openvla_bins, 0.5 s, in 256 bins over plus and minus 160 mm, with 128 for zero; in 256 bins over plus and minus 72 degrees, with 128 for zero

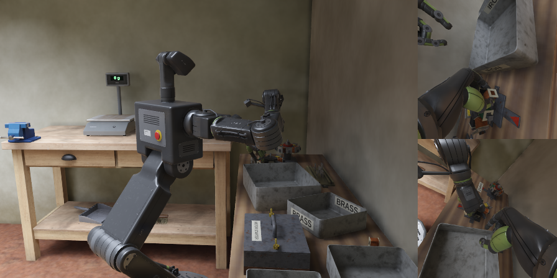R 269 4 1609, 0 98 20, 31 -19 93, 13, tips 15 27 124, 15 67 126, 7 43 74, -10 40 66, -21 39 60. L 241 108 1760, 31 86 40, -65 -11 75, 8, tips 15 -32 124, 17 -64 125, 6 -45 62, -10 -43 56, -22 -42 51. Base. Camera 562, -2 -98 -21

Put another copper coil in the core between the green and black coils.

128 128 128 128 128 128 35 128 128 128 128 128 128 128 128 128 128 128 128 128 128 128 141 126 138 128 127 128 0 128 128 128 128 128 128 128 128 128 128 128 128 128 128 128 128 128 128
